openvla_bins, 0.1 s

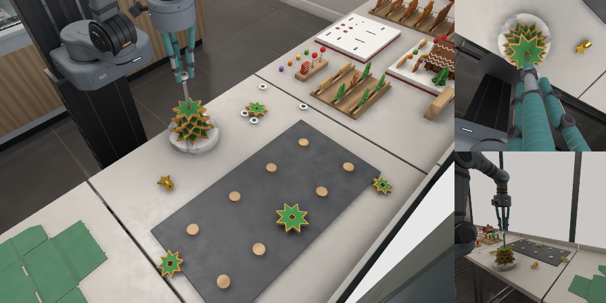R -115 -204 803, 3 64 77, 49 66 -57, 25. Base. Camera 725, -3 -64 -77

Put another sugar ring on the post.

128 130 131 128 128 128 39 128 128 128
